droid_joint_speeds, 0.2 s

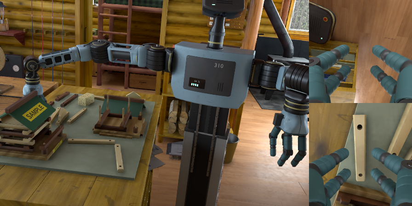R joints 86 96 -103 51 -79 77 8, 252 -750 72, 0 0 -100, -57 82 0, 32, tips 19 -24 131, 19 24 131, -19 24 131, -19 -24 131. L joints 95 55 -80 91 -87 104 59, 505 287 236, 0 0 -100, 93 37 0, 32, tips 19 24 131, 19 -24 131, -19 -24 131, -19 24 131. Torso joints 774. Base. Camera 1339 170 629, -90 -29 -34, -33 94 8

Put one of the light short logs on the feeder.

[-0.12, -0.11, -0.23, -0.11, 0.27, -0.23, -0.07, 0.71, 0.000, 0.000, 0.000, 0.000, 0.000, 0.000, 0.000, 0.000, 0.000, 0.000, 0.000, 0.000, 0.00, 0.00, 0.00, 0.00, 0.00, 0.00, 0.00, 0.71, 0.000, 0.000, 0.000, 0.000, 0.000, 0.000, 0.000, 0.000, 0.000, 0.000, 0.000, 0.000, 0.000, 0.000, 0.000, 0.00]
